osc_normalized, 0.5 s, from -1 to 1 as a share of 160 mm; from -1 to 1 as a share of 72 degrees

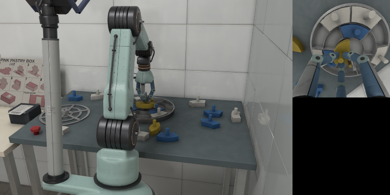R 421 21 86, 0 1 -100, 100 4 0, 9, tips 0 -14 146, 10 6 146, -11 6 146. Base. Camera -802 -294 600, 90 23 -37, 23 -97 -2

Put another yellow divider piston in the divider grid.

[0.004, -0.003, -0.031, 0.000, 0.000, 0.000, 1.00, 0.000, 0.000, 0.000, 0.000, 0.000, 0.000, 0.000, 0.000, 0.000, 0.000, 0.000, 0.000]
